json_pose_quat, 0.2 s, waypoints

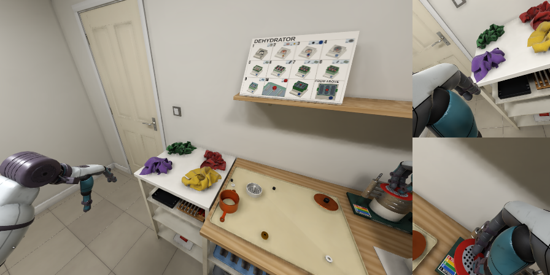R 718 -650 239, 3 0 -100, 99 -14 3, 3, tips 21 46 153, 33 72 155, 9 67 155. L 418 552 213, 0 0 -100, -98 -18 0, 119, tips 21 14 152, 30 -130 154, 6 -130 154. Base. Camera 134 23 684, 86 22 -47, 25 -97 0
{"right": {"position": [0.718, -0.650, 0.239], "rotation": [0.011, 0.756, 0.654, 0.011], "gripper": 0.003, "thumb": [0.021, 0.046, 0.153], "index": [0.033, 0.072, 0.155], "middle": [0.009, 0.067, 0.155]}, "left": {"position": [0.418, 0.552, 0.213], "rotation": [0.003, -0.767, 0.642, 0.000], "gripper": 0.119, "thumb": [0.021, 0.014, 0.152], "index": [0.030, -0.130, 0.154], "middle": [0.006, -0.130, 0.154]}, "base": [0.000, 0.000, 0.000]}

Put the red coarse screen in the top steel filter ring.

{"right": {"position": [0.749, -0.697, 0.238], "rotation": [0.015, 0.765, 0.644, 0.009], "gripper": 0.000, "thumb": [0.021, 0.052, 0.152], "index": [0.033, 0.068, 0.154], "middle": [0.009, 0.066, 0.154]}, "left": {"position": [0.418, 0.551, 0.212], "rotation": [0.002, -0.767, 0.642, 0.001]}}
